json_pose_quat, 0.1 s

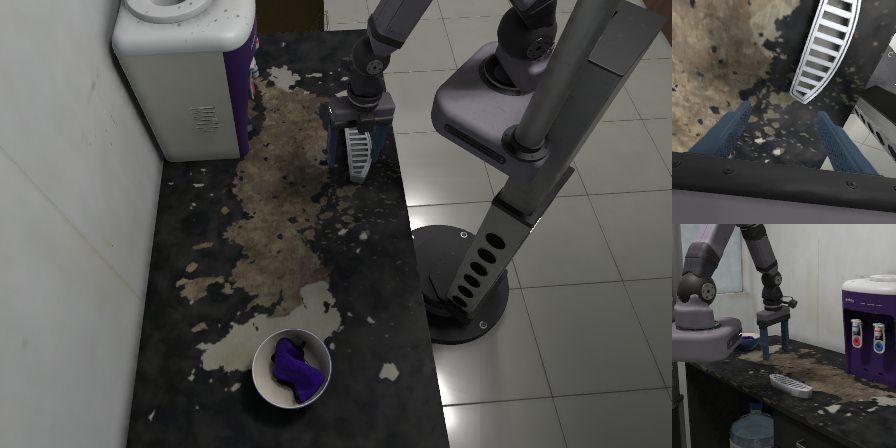R 243 291 110, 3 11 -99, -58 -80 -11, 91. Camera -180 844 989, 33 -39 -86, -76 -65 0
{"arm": {"position": [0.243, 0.291, 0.110], "rotation": [0.058, -0.950, 0.307, 0.005], "gripper": 0.091}}

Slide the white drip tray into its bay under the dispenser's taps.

{"arm": {"position": [0.271, 0.243, 0.106], "rotation": [0.027, -0.937, 0.349, 0.002], "gripper": 0.097}}
